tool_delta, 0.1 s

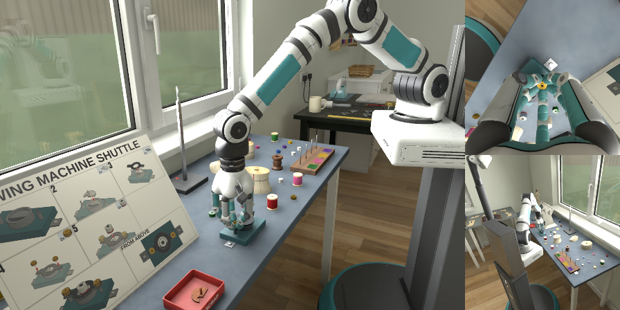R -9 453 725, 0 100 0, -74 0 67, 12, tips 0 -14 147, 13 -4 146, 9 10 146, -8 11 146, -14 -2 146. Base. Camera 506, -1 35 94, 100 3 0

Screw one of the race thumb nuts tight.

R499499500500500552488t500511494i485503492m488489490r507488492l517497492 B500500500
